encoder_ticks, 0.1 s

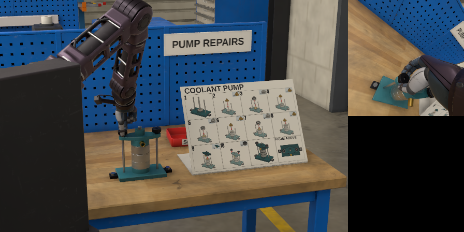R joints 11 128 -71 118 10 -16 129, 248 -548 156, 0 0 -100, 72 -69 0, 22, tips 12 22 104, 20 56 105, 5 57 104, -8 33 52, -17 33 47. Torso joints 677. Base. Camera -1015 493 712, 67 -68 -30, -71 -70 0
2172,3508,1241,3389,2159,1869,3521,22,12,22,104,20,56,105,5,57,104,-8,33,52,-17,33,47,677,0,0,2048

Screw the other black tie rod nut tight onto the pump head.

1975,3544,1396,3433,2433,1688,3672,7,15,43,97,18,46,102,4,47,101,-8,33,50,-17,33,45,677,0,0,2048
